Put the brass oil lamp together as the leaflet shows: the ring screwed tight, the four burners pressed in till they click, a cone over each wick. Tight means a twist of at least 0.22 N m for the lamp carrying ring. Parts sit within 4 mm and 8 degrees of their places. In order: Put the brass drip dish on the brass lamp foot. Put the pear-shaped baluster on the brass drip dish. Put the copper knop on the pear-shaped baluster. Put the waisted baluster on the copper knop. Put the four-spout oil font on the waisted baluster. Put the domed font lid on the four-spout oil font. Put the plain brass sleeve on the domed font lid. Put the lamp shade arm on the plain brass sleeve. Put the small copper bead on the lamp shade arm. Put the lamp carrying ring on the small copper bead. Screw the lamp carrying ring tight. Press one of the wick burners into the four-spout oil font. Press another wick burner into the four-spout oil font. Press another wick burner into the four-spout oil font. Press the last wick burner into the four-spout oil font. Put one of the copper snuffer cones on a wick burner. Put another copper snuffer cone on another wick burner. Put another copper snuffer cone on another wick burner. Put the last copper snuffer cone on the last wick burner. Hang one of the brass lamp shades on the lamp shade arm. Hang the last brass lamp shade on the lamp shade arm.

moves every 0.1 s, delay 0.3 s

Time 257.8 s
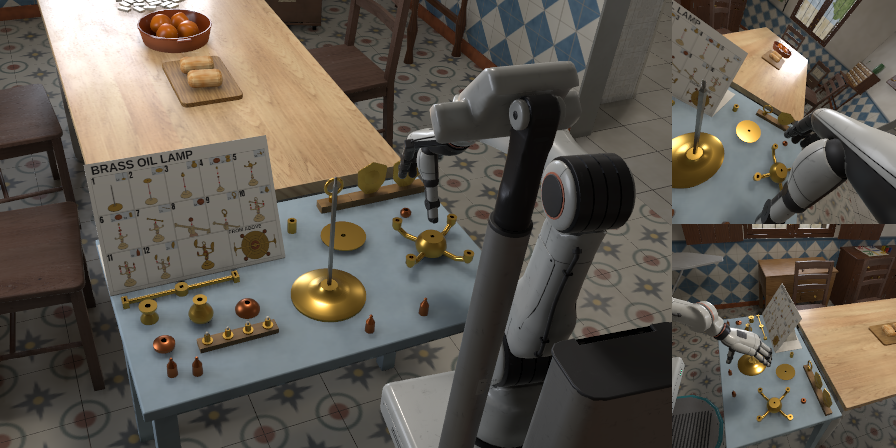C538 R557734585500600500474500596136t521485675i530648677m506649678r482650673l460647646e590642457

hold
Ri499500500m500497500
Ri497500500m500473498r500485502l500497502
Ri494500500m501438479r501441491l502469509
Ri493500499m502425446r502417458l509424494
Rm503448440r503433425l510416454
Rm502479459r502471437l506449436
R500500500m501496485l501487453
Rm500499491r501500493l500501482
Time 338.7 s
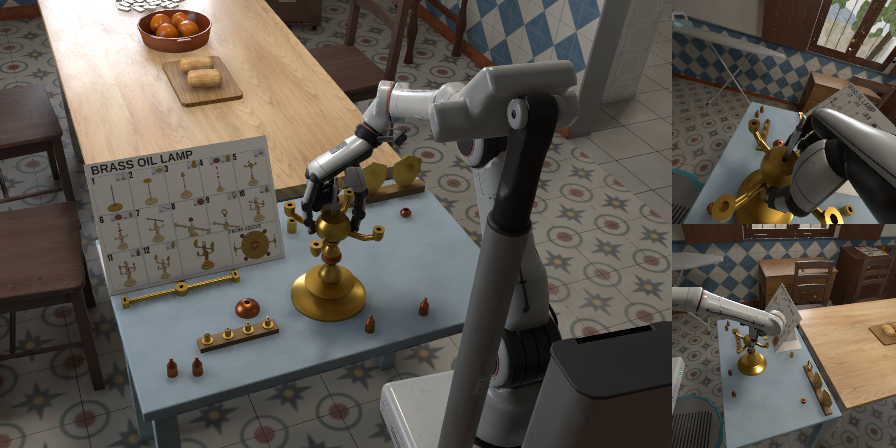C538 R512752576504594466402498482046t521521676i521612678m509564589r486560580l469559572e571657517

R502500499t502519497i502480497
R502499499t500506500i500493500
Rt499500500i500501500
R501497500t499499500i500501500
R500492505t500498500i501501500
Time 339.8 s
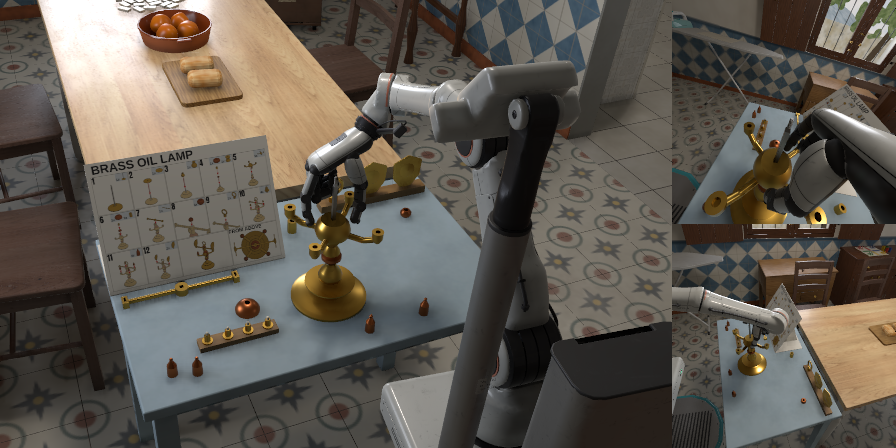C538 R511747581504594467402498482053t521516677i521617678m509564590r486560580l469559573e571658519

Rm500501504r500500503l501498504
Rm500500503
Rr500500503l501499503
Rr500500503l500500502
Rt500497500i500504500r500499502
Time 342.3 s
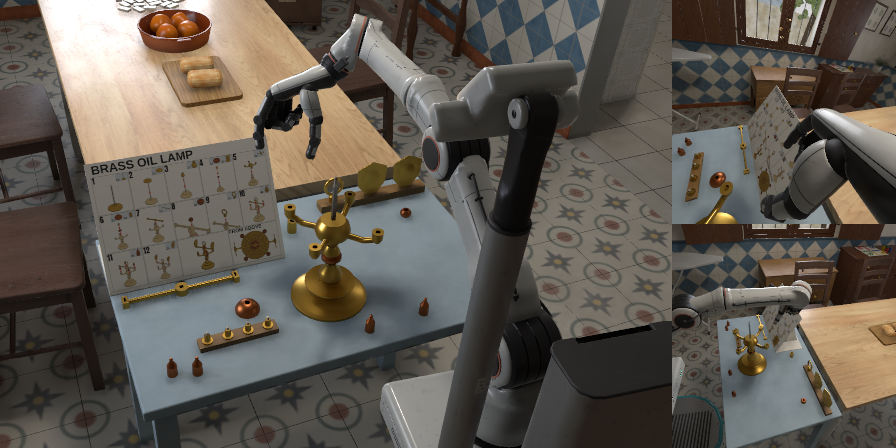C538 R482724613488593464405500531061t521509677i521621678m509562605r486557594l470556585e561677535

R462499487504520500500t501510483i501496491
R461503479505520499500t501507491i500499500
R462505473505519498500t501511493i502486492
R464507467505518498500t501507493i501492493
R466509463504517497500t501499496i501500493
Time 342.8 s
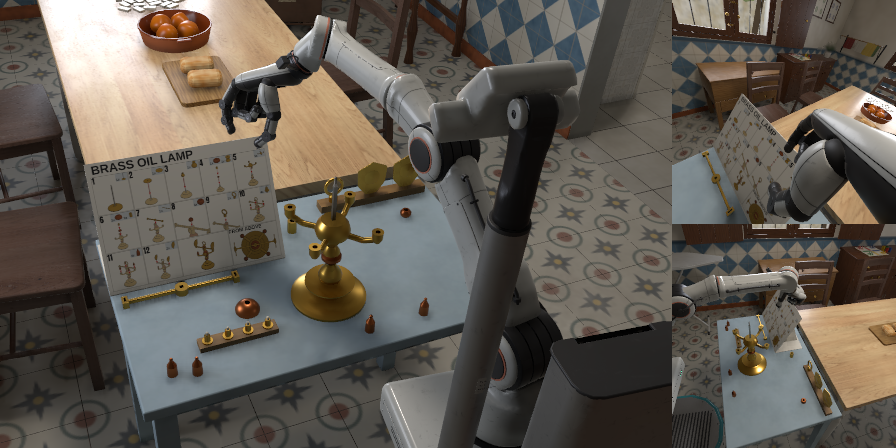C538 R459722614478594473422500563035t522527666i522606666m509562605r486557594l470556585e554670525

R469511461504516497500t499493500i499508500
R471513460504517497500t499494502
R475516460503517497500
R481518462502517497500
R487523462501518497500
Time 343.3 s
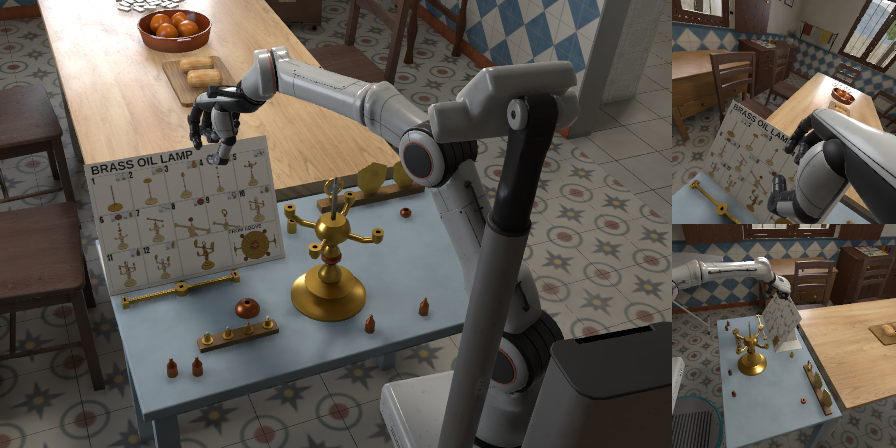C538 R439727599476596486448500585028t523532658i523601658m509562605r486557594l470556585e549660508

R494525464501518498500
R502528466501518499500
R511531468500519500500
R520534471500519501500
R529536475500518501500
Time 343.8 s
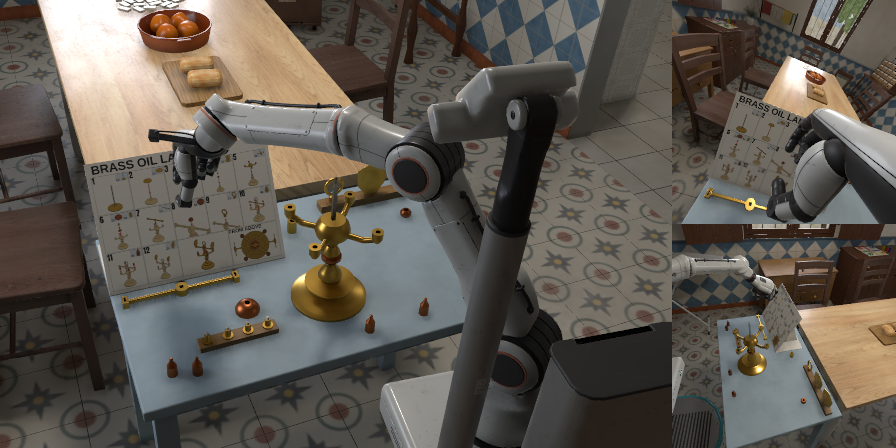C538 R429739580477597496479499598032t523529658i523603659m509562605r486557594l470556585e542659497

R536537479499517502500
R540535484500516503500
R544536485500515503500
R543534486500514503500
R544535487501514503500
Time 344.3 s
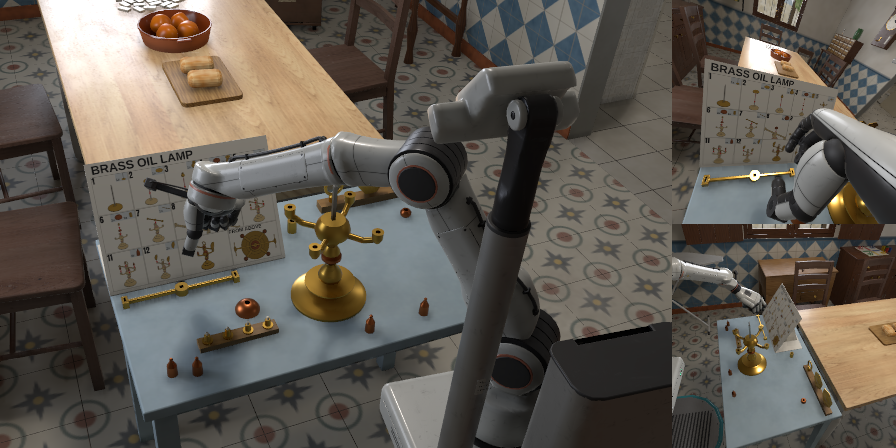C538 R440757566473596505514499599032t523529658i523603659m509562605r486557594l470556585e543656489

R543534488501514503500
R537535490501512503500
R527536493501510502500
R514531497500507501500
R505522500
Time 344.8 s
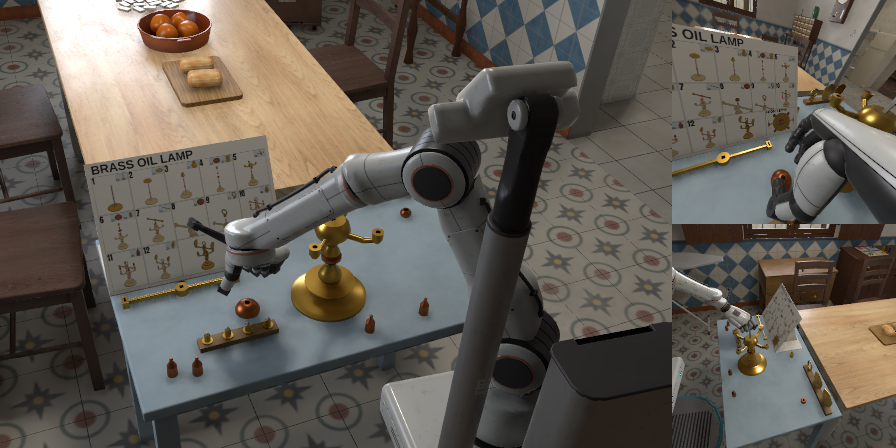C538 R462776559468593515540499591032t523529658i523603659m509562605r486557594l470556585e547653486

R500512501
hold
R501500500
hold
hold
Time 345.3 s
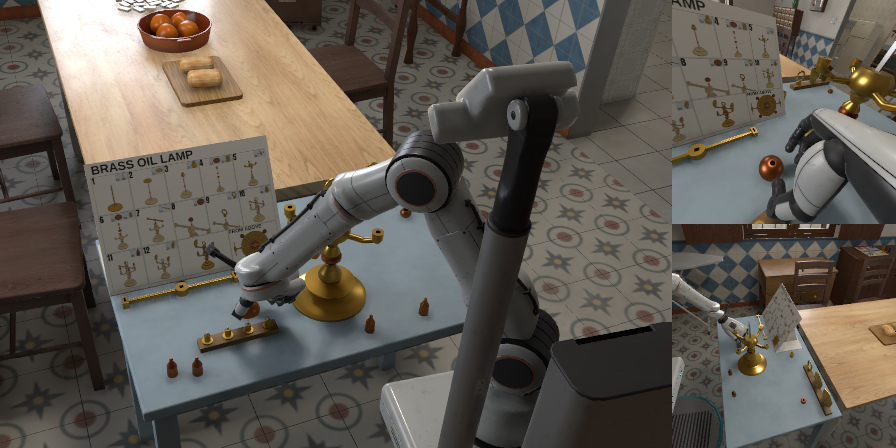C538 R469791557467592519550500587032t523529658i523603659m509562605r486557594l470556585e541657488

hold
hold
hold
R501499501
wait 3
R498506505
R495514510
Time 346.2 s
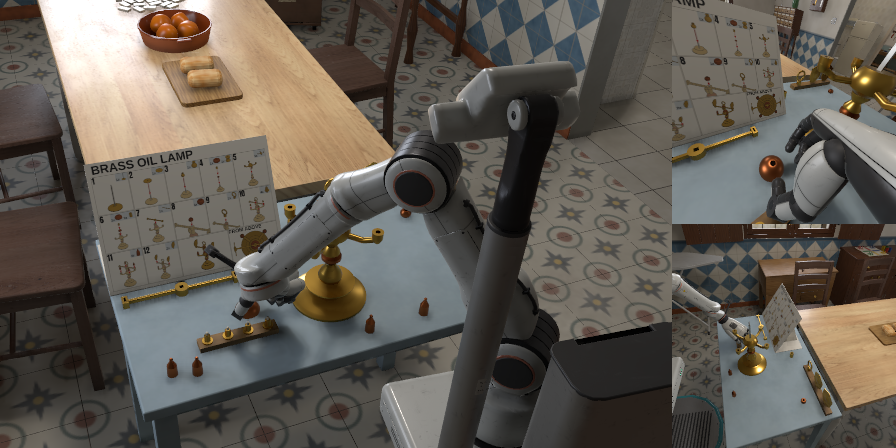C538 R469791558467593519550499587032t523529658i523603659m509562605r486557594l470556585e541657488

R493519512500500499500
R493518509
R495515505
R498510502
R500504501
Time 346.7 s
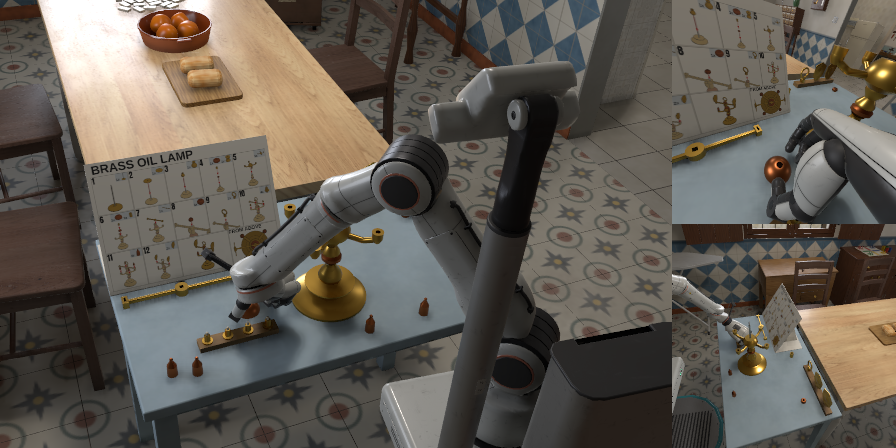C538 R466798562469593519550499587032t523529658i523603659m509562605r486557594l470556585e536661491

hold
hold
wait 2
R500500499
R500501499
R501502499
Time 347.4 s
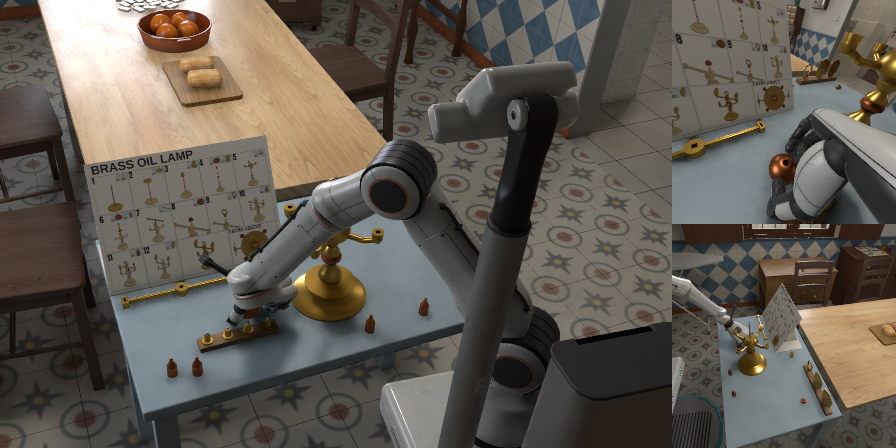C538 R465802563468593519550499587032t523529658i523603659m509562605r486557594l470556585e533664493

R501503500
R501503500
R501499500t499500500
hold
hold
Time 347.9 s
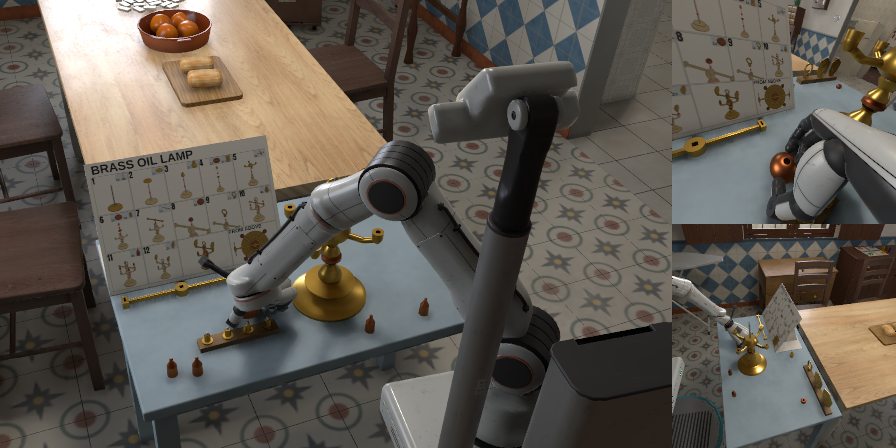C538 R465803563468593519549499587032t523530658i523603659m509562605r486557594l470556585e532665493

hold
Rt501500500
hold
Rt501503497i501497497
Rt501505497i501495497
Ri501495498
Rt500499501i500501500
Rt500503501i501497499m500500498r500500498l500500498
Rt500504500m500500496r500500496l500500497
Rt500504498i500496498m500500496l500500497
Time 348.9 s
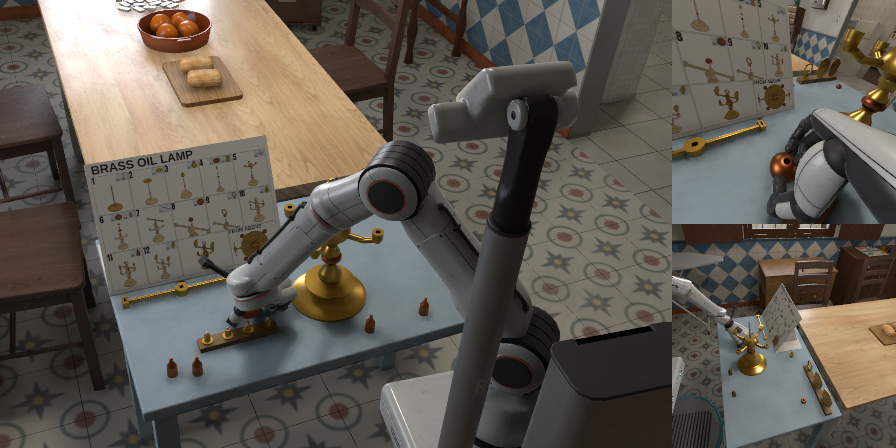C538 R465803563468593519550499587028t523532656i523600657m509562605r486557594l470556585e532665493

R501499500t500505497m500500496r500501497l500501497
R501498500i500495498m500500497r500501497
Rt501506497m500500497l501501498
R501497499t501507498i501494498r500501498
hold
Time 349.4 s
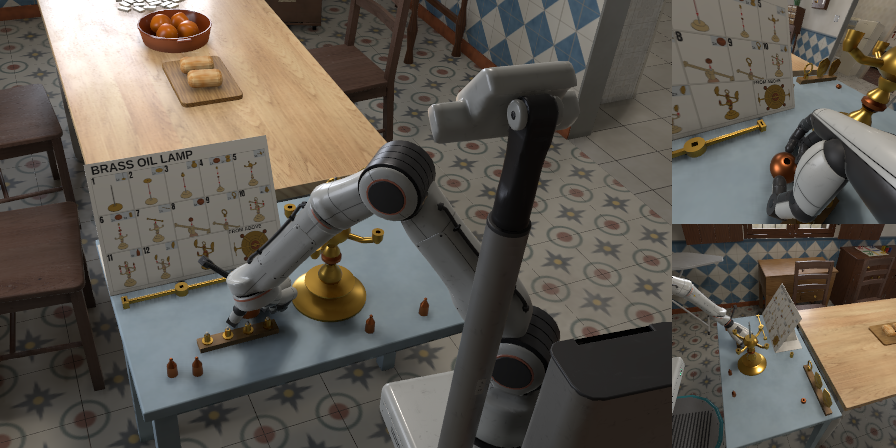C538 R465803563468593519550499587028t523532656i523601656m509562600r486557589l470556580e532665493

R501497500t500508498i501492498m500500498r499501498l500500498
hold
R501496500t500509497i501491497m500501498r500501498
R501487499
R500475499501501501500t501510497i502490496m500500498r500501498l500501499
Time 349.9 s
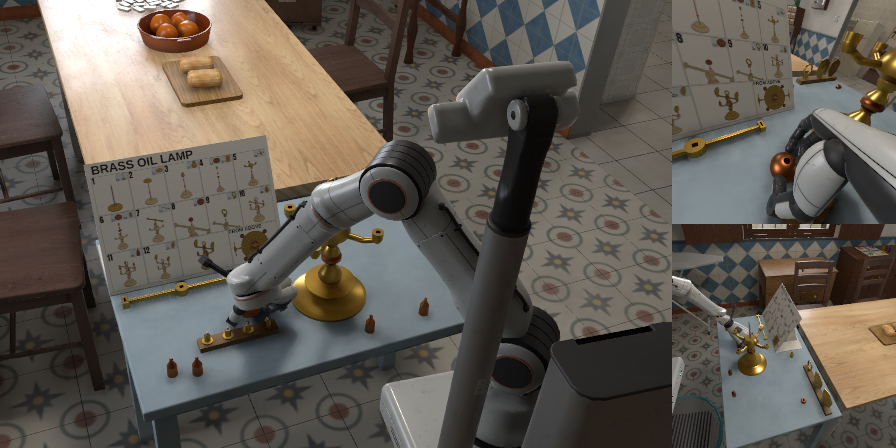C538 R465802563468593519550499587028t523532655i523601657m509562597r486558586l470557578e532665493

R498460499501505501500
R497451499500509500500t501512496i502489496m500500498r499500498l500501498
R497446498500511499500
R499445498500512499500t501513496i502488496m500501498r500501498
R505444498499511500500
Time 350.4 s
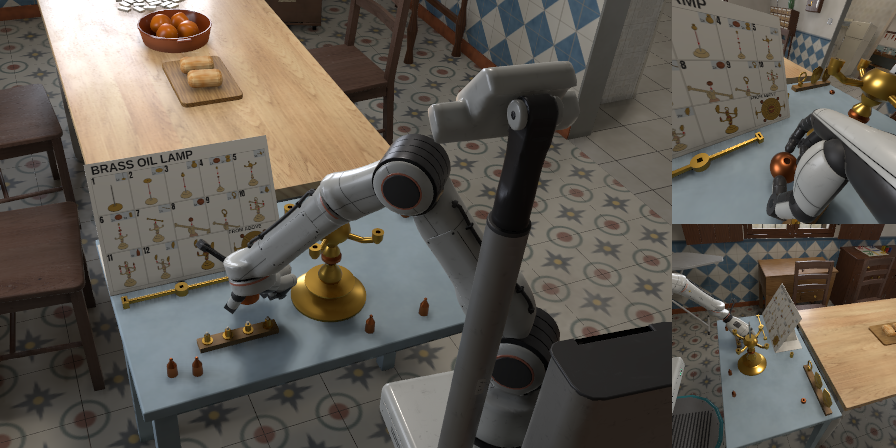C538 R464789563468592522554499584028t523532655i524600657m509562594r486560584l469558576e537660490

R511445499499509500500t501514496i502486495m500500498r500501498l501500499
R517448501500507500500
R522448502500505500500t502515495i502485494m500500498r500501498l500501498
R528450502500503499500
R531454502
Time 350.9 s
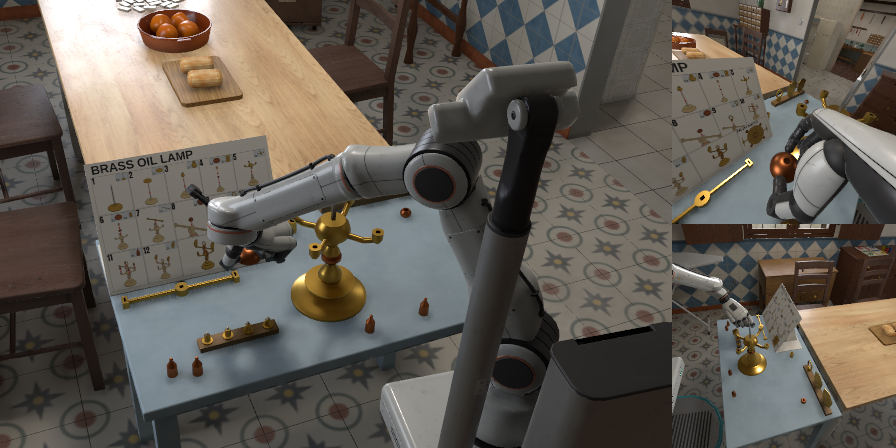C538 R467760562473593527569499572028t523532655i524600657m509563591r486560582l469558574e547652485

R533455502
R534456502
R538457503
R540461503
R540469502500499499500t500516495m500501499r499500499
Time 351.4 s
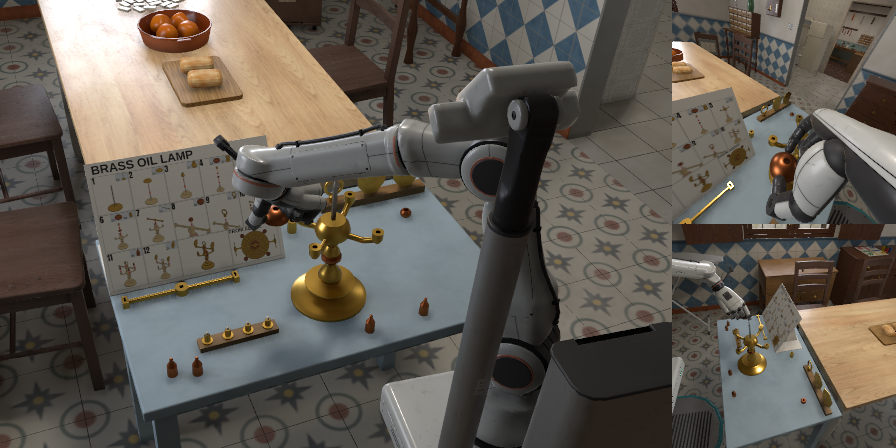C538 R483734562474593527571499570029t524532655i524600657m509563590r486561580l469559573e566644478

R536476502
R527486501
R516494500
R508498501
hold
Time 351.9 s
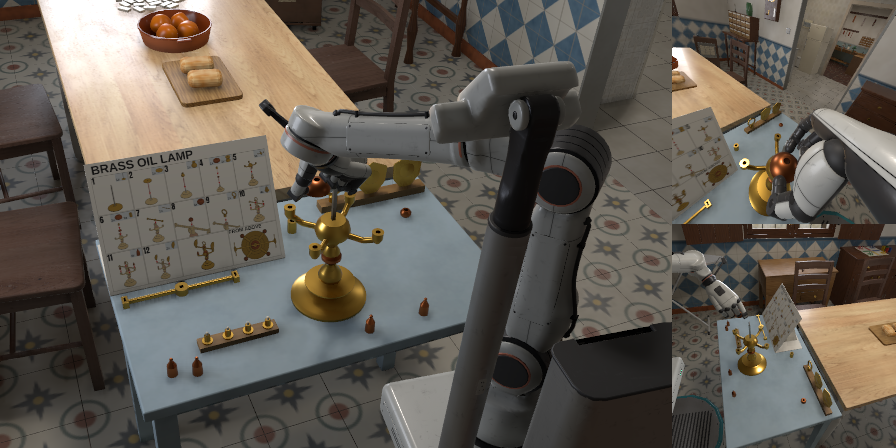C538 R503717563474593527570499571029t523532655i524600657m509564589r485561580l468559573e587641470

R501500500
hold
hold
hold
hold
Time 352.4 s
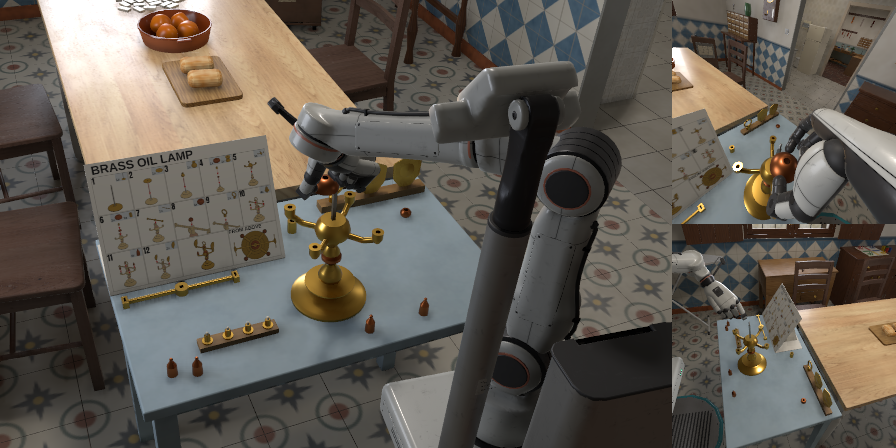C538 R505717563474593527571499571029t523532655i524600657m509564589r485561580l468559573e590641468

R505499509500500501500
R509500519
R512500526500499502500
R512500527
R511502522
R508504515501500501500
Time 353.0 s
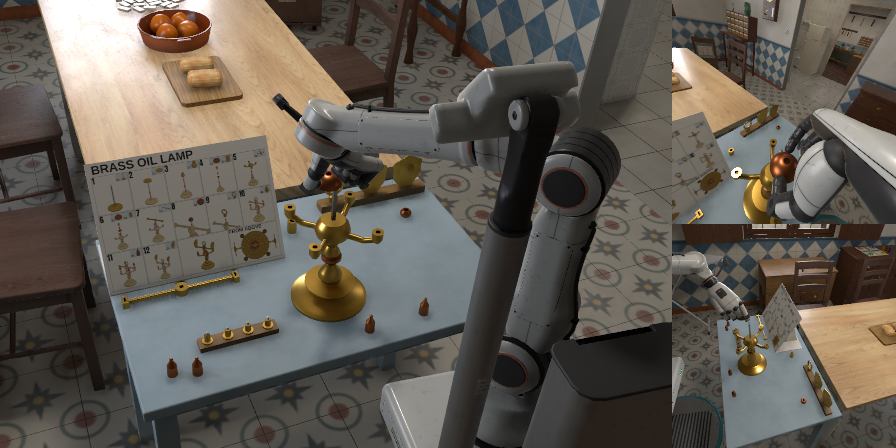C538 R507717568474593527570500571029t523532655i524600657m509564589r485561580l468559573e589641468

R504502507
hold
hold
hold
R502500500
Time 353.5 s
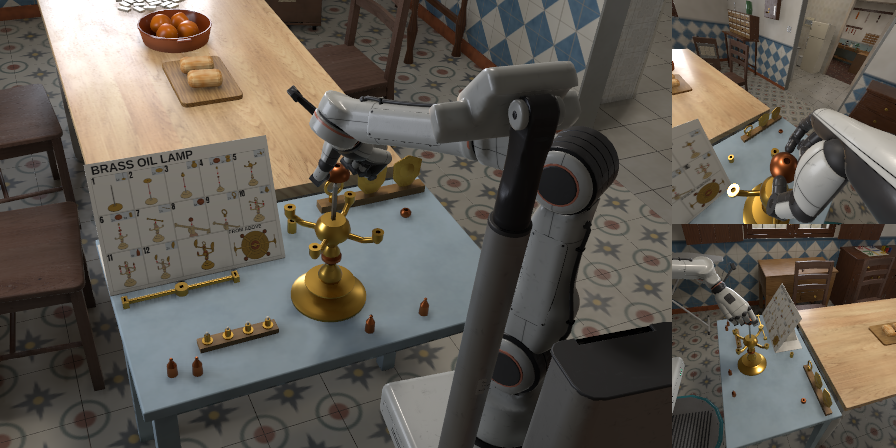C538 R511718577472592527570501572029t523532655i524600657m509564589r485561580l468559573e588641469

R502502500
R501504500
R501504500
R501504499
R501504499
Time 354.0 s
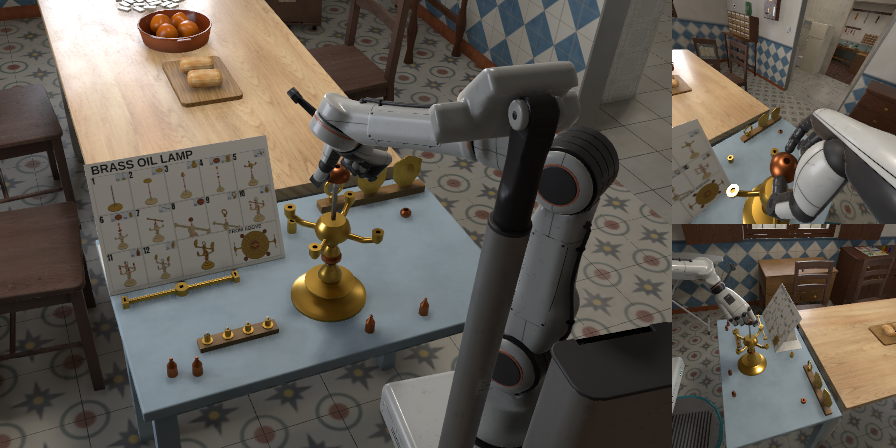C538 R512719577472592527570500571029t523532655i524600657m509564589r485561580l468559573e588641469

R501504500
R501504500
R501504500
R501504499
R501504499
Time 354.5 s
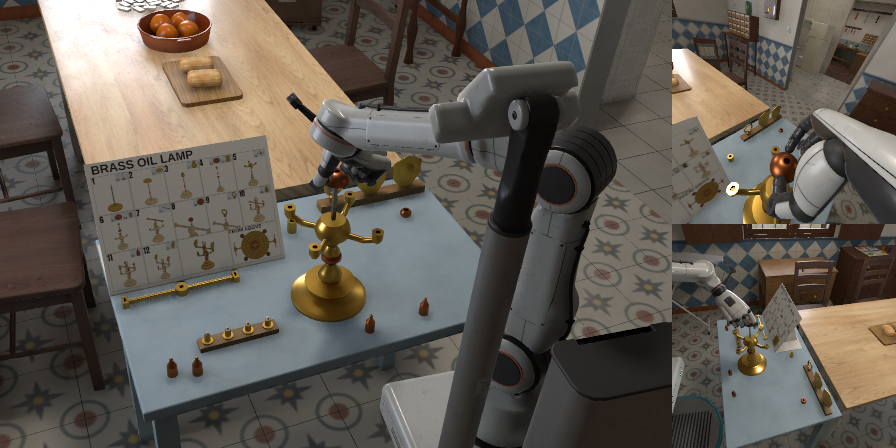C538 R511722577472592527570500572029t523532655i524600657m509564589r485561580l468559573e588641469

R501504500
R501503500
R502503500
R502503500
hold
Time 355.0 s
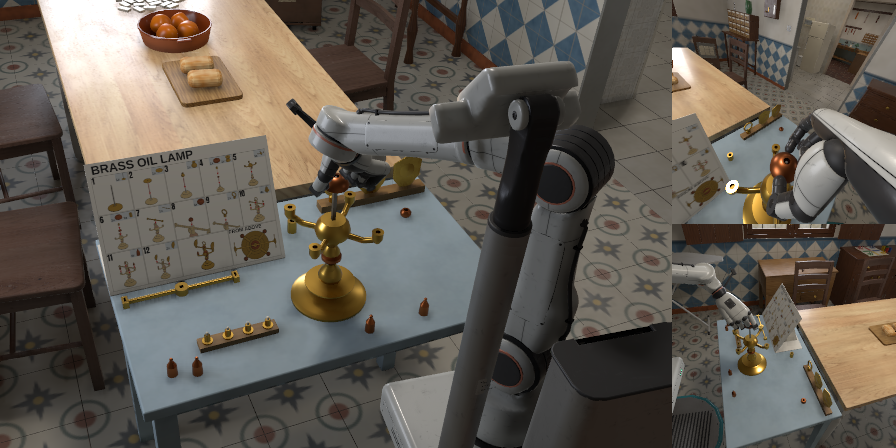C538 R511725577472592527570500572029t523532655i524600657m509564589r485561580l468559573e587641470

hold
hold
R501508500
R501518499500501500500
R502529499
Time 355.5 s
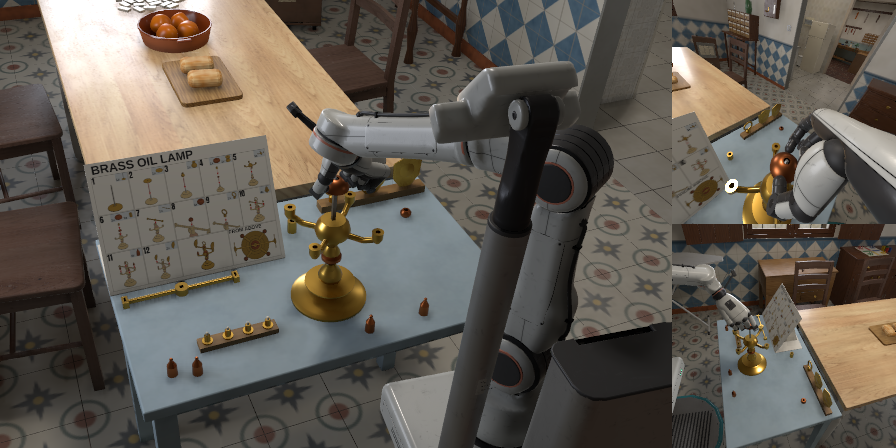C538 R511726577472592527570500572029t523532655i524600657m509564589r485561580l468559573e587641470

R502534500
R502532500
R502525499
R502516499
R502511499
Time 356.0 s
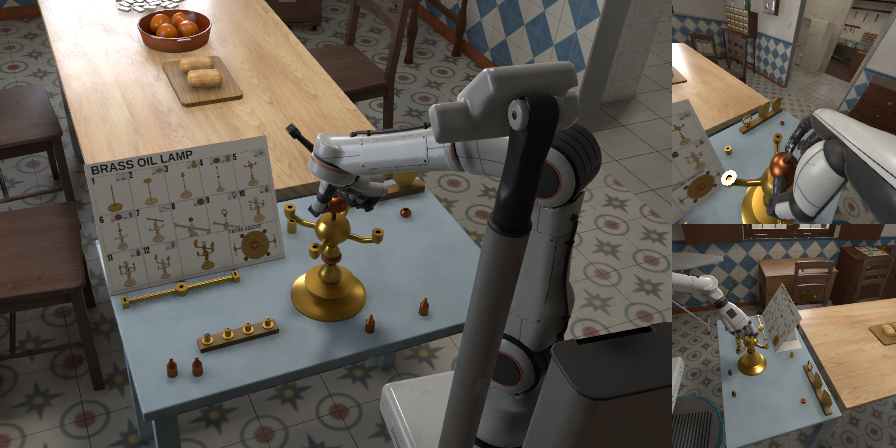C538 R511739577472592527570500571029t523532656i524600656m509564589r485561580l468559573e583641472

R501506500
R502503500
R502502499
hold
hold
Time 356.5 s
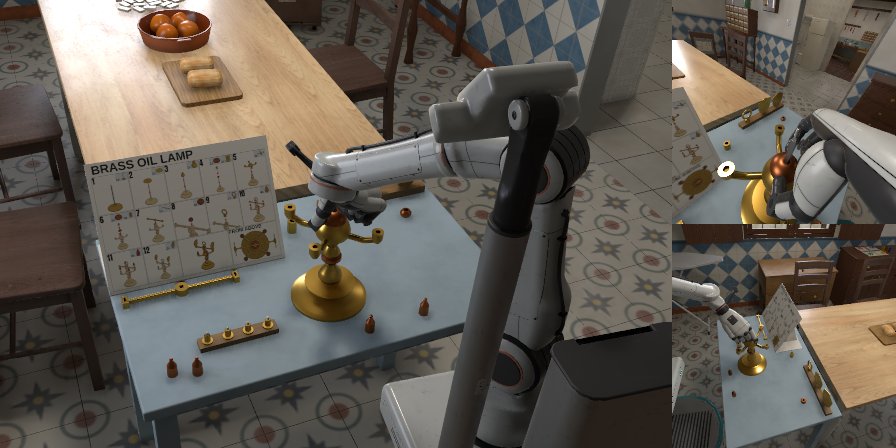C538 R511747577472592528570500571029t523532656i524600656m509564589r485561580l468559573e580642475

Rt501509497i501493498
R502501499t499500500i500499500
Rt499499502i500501500
R503499498t499498504i500502502
R508491494t501497506i499503504
R512484490i499502504
R513482488t498500501i499502504m500499503r500499502l500499502
R511484490t496501500m500498509l501497504
R508490494i499501501m500497511r500497508l502496506
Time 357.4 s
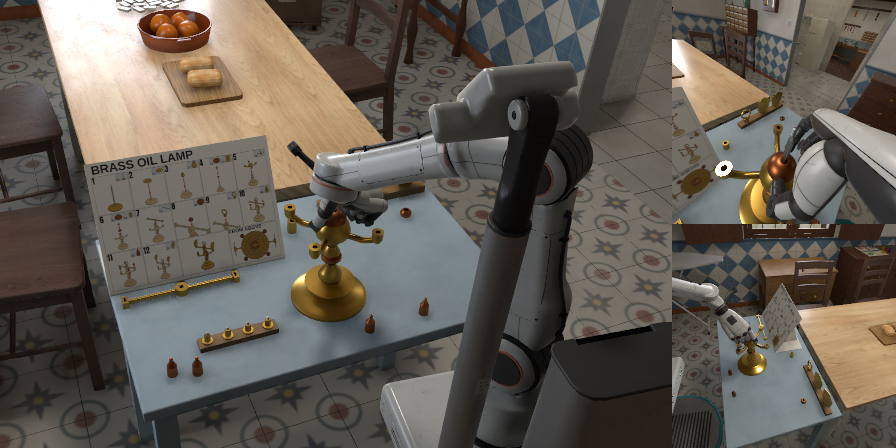C538 R513746576472592528570500571033t524529660i524602658m509564589r485561580l468559573e582641474

R503497498t500499500m500499510r500498506l501498507
Rm500500507l501500505
Rr500500503l501500502
Ri500500501r500500503l501500502
Rt501496504i499505506m500500501r500500503
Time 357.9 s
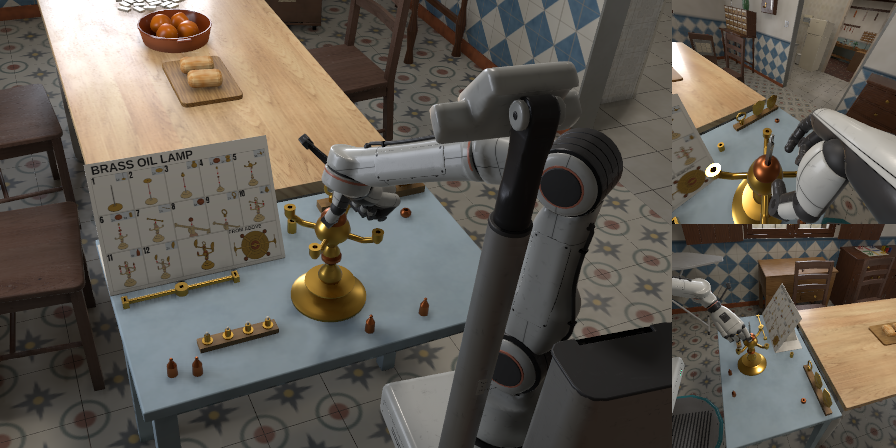C538 R517739571472592528570500571033t521529662i522605662m509561601r485558587l469555579e589641468

Rt503484512i498519514r500500503
Rt501471514i499533513r500500503
Rt498467509i501533506l501500501
Rt497475502i502517501l501500502
Rt500488499i501508498
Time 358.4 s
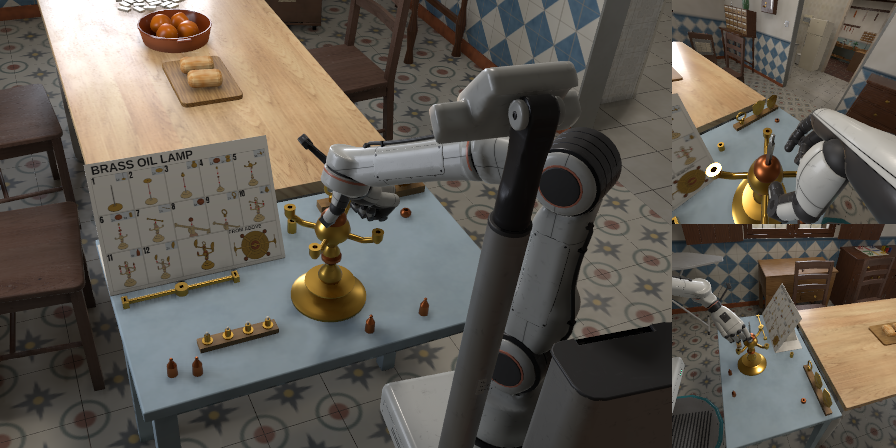C538 R517739571472592528570500571045t523521667i520614671m509562605r486558591l470556583e589641468

Rt500495499i500503499r500499501l500500501
hold
hold
R499488500499497499500t500503501i500496501
R497475500499493499500t500509501i500490501
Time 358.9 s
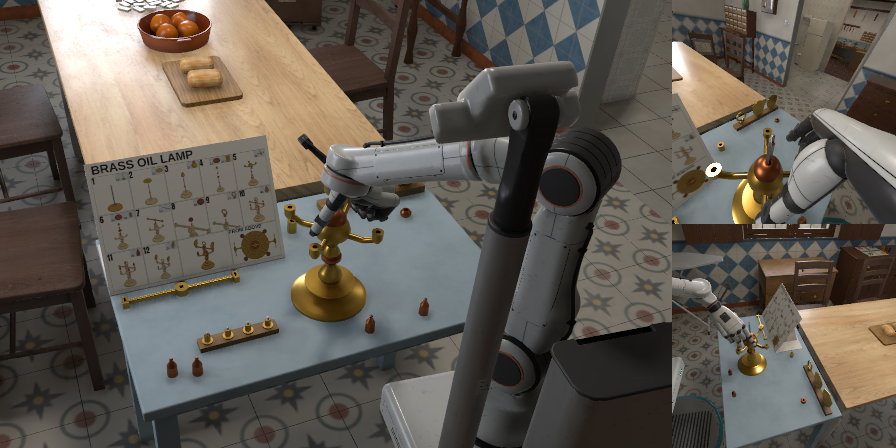C538 R517739571472592528570500571096t522486676i521644678m509562605r486557594l470555585e589641468

R495462504499489498500t500513501i500488501
R492455510498485498500t500512500i500490499
R490455520498482498500t500511500i500490500
R489463530499482498500t500512500i500489500
R487472540500482499500t500513500i500488500
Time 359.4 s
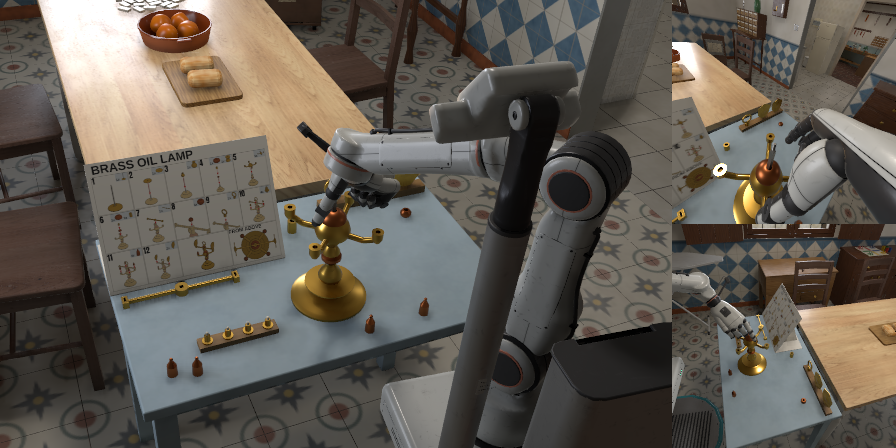C538 R516730572471593524563500577083t522494677i521636679m509562605r486557594l469555585e592641465

R486480547500482499500t500512500i500489500
R486489552500482499500t500511500i500489500
R486499552501482500500t500510500i500488500
R487513549502482501500t500510500i500488500
R488525545502482501500t500509500i500488500
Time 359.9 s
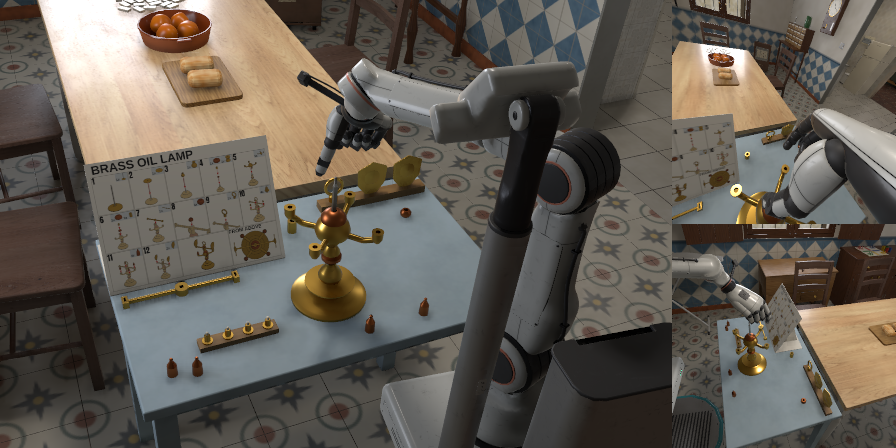C538 R509712589470595510533501594055t522513677i521618678m509562605r486557594l469555585e587641470

R491536537502484502500t500509500i500494500
R493543530502486502500t500499500i500498500
R494548523502487502500t500505499i500492498m500500499r500501498l501500499
R494551520501488501500t500502500i500498500m500500501r500500499l501500500
R495551520501488501500t500505500
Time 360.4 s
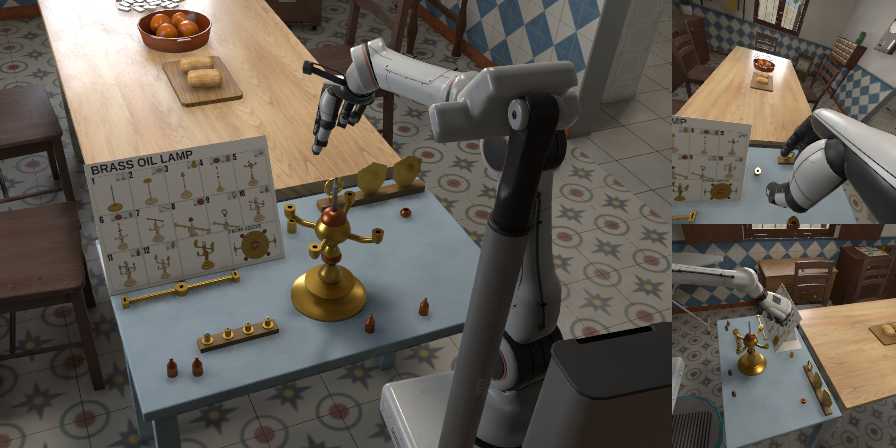C538 R502721614470595498498501600031t522529677i522600678m509561605r486557594l470555585e575645492

R494550519501488502500t500499500r500500501
R495550519501488502500t500509499i500491498m500501498r500500498l500500498
R494552519501488501500t500502500i499500500m500501500r500500501l500501500
R494552519501488501500t500504499i500497499m499500500r500500499l501500500
R493551517500489501500t500498501i500504501m500500501r500500501l500500501
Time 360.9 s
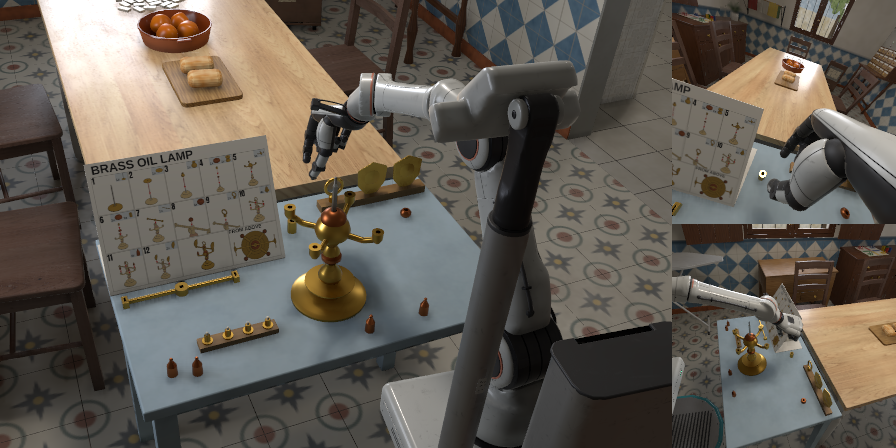C538 R498747626471595491472501596026t522532676i522598678m509561606r486557594l470555585e569654511

R493547512500492501500
R492542506500494502500
R494530501501497502500
R496518498
R498508496
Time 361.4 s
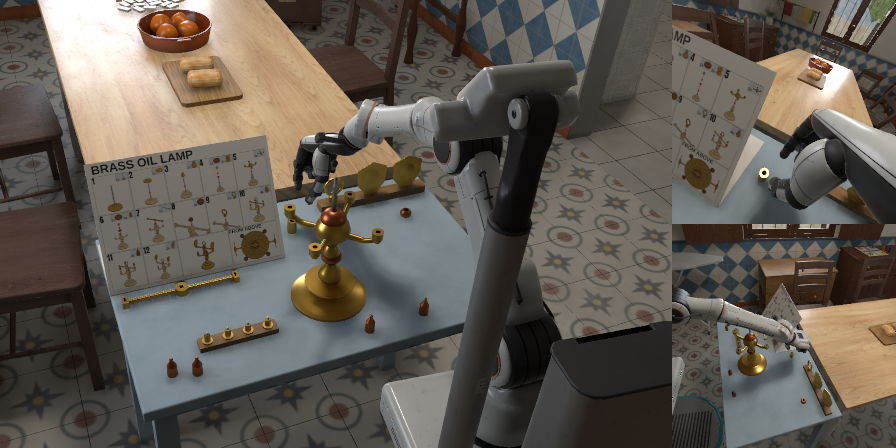C538 R495774636475595484452501588023t522535677i522597678m509562605r486557594l470556584e564670531

hold
R501500499
hold
hold
hold
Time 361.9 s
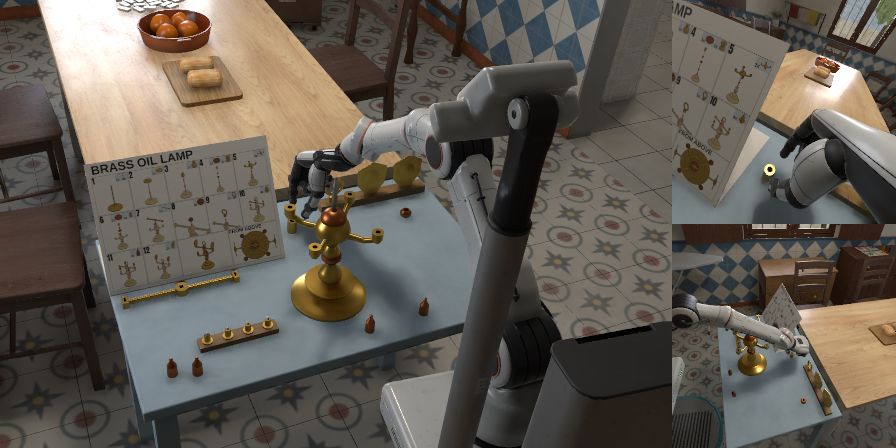C538 R493783636474595485449500586024t522535677i522597678m509562605r486557594l469556584e563675534

hold
hold
R500499499
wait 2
R501499499
hold
R499504499
R496513499
R494520498
R494523497
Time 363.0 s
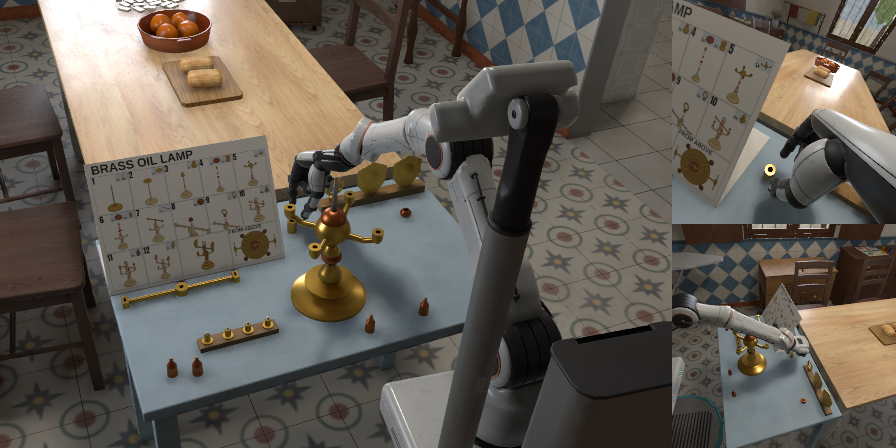C538 R492783636473595485449500586024t522535677i522597678m509562605r486557594l469556584e563675534

R495519497
R497513497
R499506498
R500502498500500500500
hold
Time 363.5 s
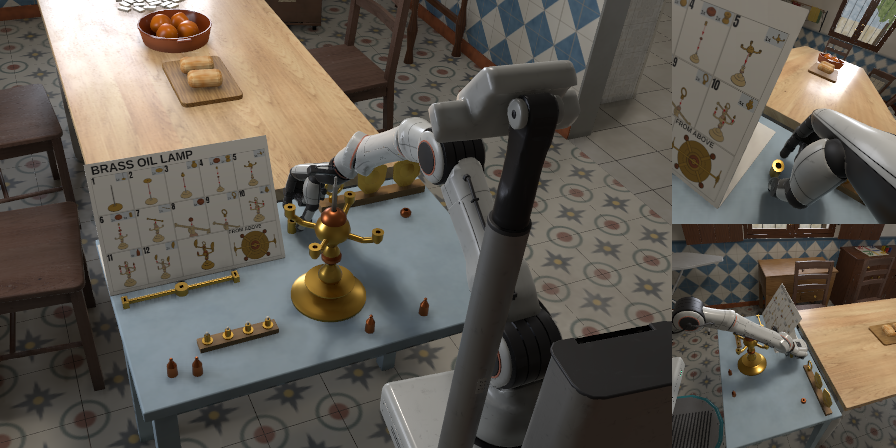C538 R489793635474595484449500586024t522535677i522597678m509562605r486557594l469556584e560680537

hold
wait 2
Rt500507500i500494500
Rt500513500i500488500
Rt500513500i501487500
Rt500512500i501488500
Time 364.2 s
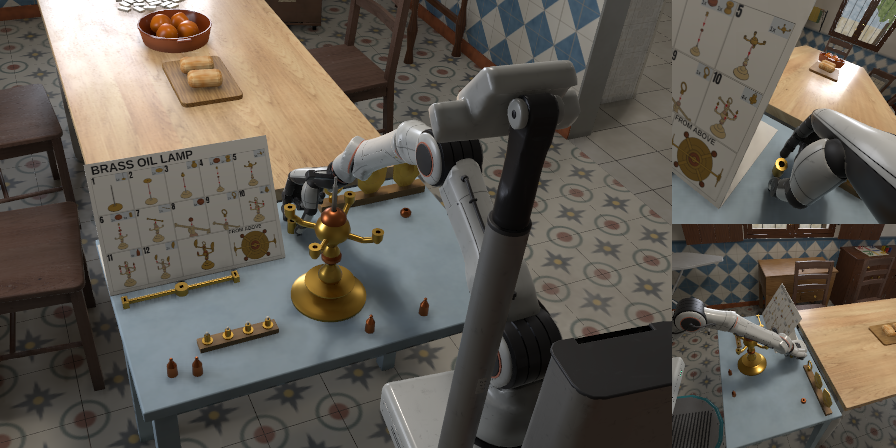C538 R489795635474595484449500586023t522535677i522597678m509562605r486557594l469556584e559681537

Rt500501498i500497498
Rt501506497i501493497m500500496r500501497l501500497
Rt501511495i502489495r500500496l501501496
Rm500500495r500500496
R501493499t501512497i502488497m500500495r500500496l501501496
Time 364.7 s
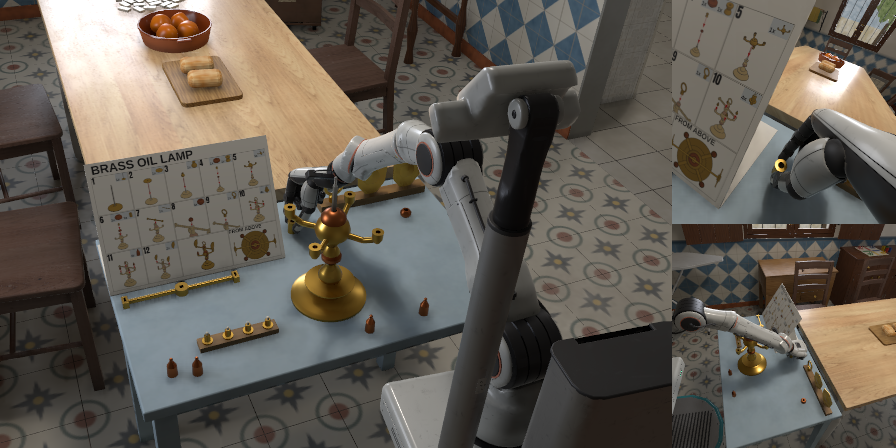C538 R489795635474595484449500586008t521545677i522587679m509562605r486557594l469556584e560681537

R501482499r500500496
R503469496m500500496r500501496l501501497
R506458491t501512497m500500496r500501496l500501497
R509452485
R511450481m500500496r500501496l500501497
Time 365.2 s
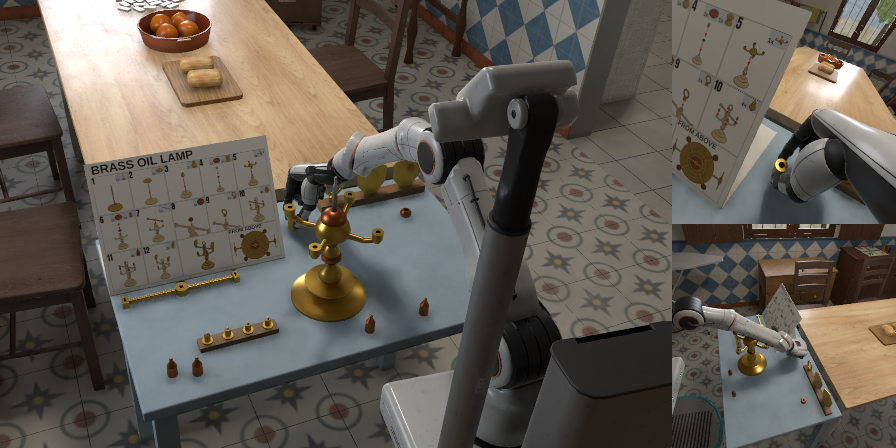C538 R489791634473595484449500586007t522546676i523586678m509562597r486557587l470557578e560679536

R513451478
R514452477i501488496m500501496r499501497l500501497
R514453476
R515453475r499502498
R516454474
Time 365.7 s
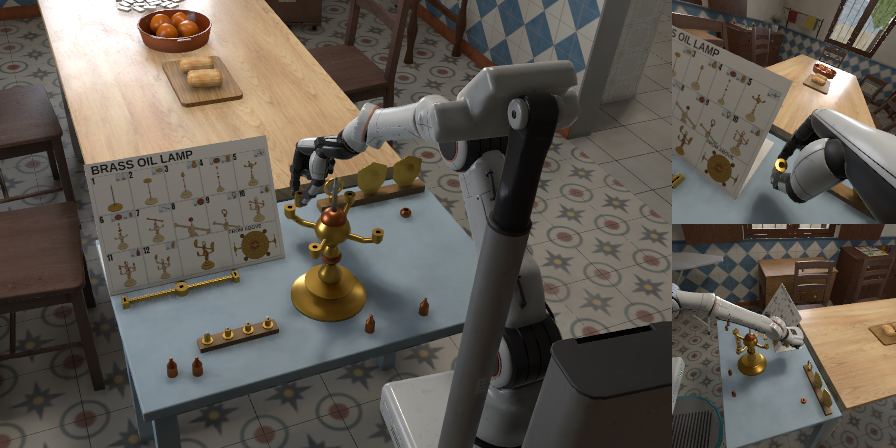C538 R494765625473595486450499586007t522546676i523586678m510563592r486559581l469559574e566663523

R516455473
R517454472
R517455472
R517455473
R517454473
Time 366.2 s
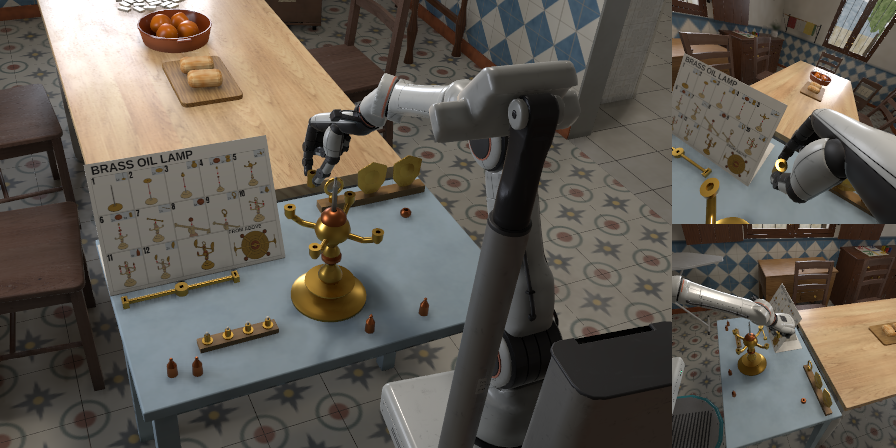C538 R501740611473595486450499587007t522546676i522586678m510564589r485560579l469559572e574649504

R517456471
R517458467
R516466465
R514475467
R511486473
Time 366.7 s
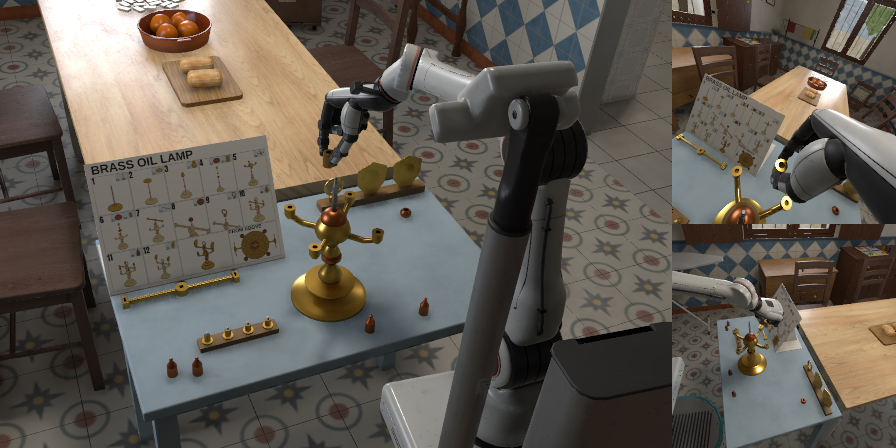C538 R509717595473595486450499587007t522546676i522586678m510564589r485560579l469559572e582643485

R507497484
R503503493
hold
R501500499
hold
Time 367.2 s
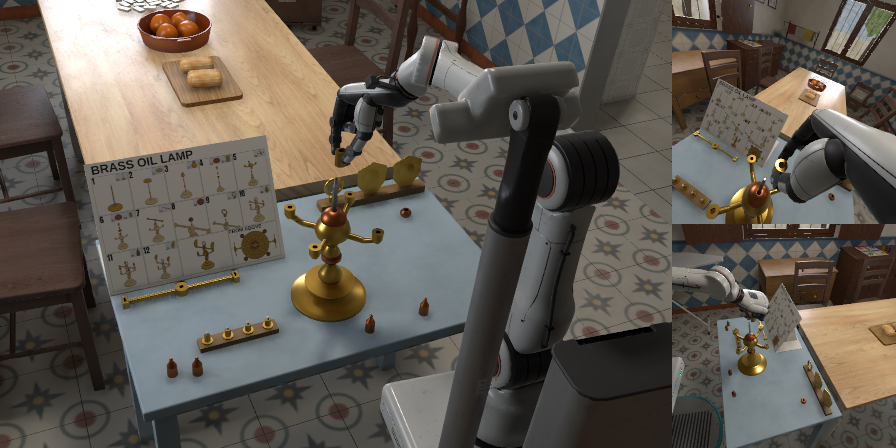C538 R514709581473595485450499587007t522546676i522586678m510564589r485560579l469559572e588641469

hold
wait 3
R498500493
R496500486500500501500
R497502486
R499503490
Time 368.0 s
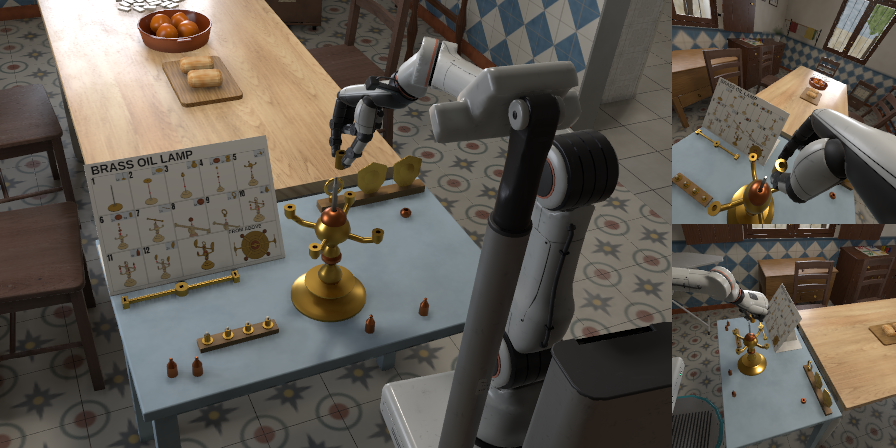C538 R514709581474595484449500586007t522546676i522586678m510564589r485560579l469559572e588641469

R499503494499500500500
hold
hold
hold
R501499500
